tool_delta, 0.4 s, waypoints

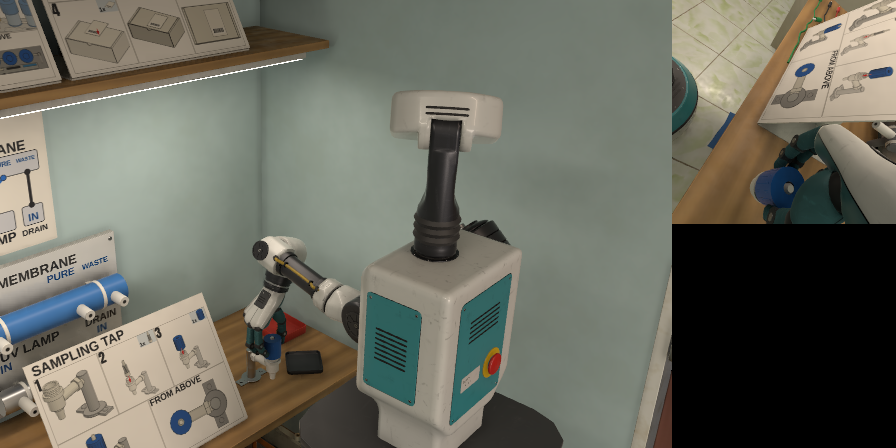R -120 994 1549, 18 97 15, -73 23 -65, 35, tips 15 21 124, 24 71 125, 7 72 125, -10 42 56, -22 42 51. Base. Camera 1902, 1 40 91, 100 -3 0

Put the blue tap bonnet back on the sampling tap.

R498499501499525609485t502517496i499491498m500491497r500500500l501499501 B499500500
